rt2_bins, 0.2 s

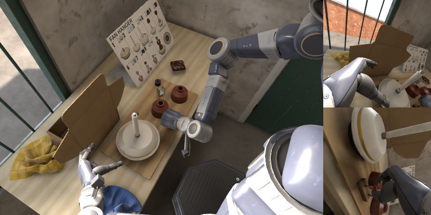R 395 -52 75, 17 -60 -78, 96 27 0, 2, tips 15 33 124, 16 57 125, 7 44 66, -10 41 58, -21 40 52. L 496 254 213, 1 -84 -55, -100 -1 0, 96, tips 15 12 123, 23 -106 124, 6 -106 125, -10 -40 66, -22 -39 60. Base. Camera 229 390 910, 24 -48 -84, -87 -48 3

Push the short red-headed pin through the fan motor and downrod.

0 132 130 146 148 137 120 254 129 128 128 128 128 128 128 128 127 128 128 128 128 128 128 128 128 128 128 128 128 0 128 128 128 128 128 128 128 128 128 128 128 128 128 128 128 128 128 128
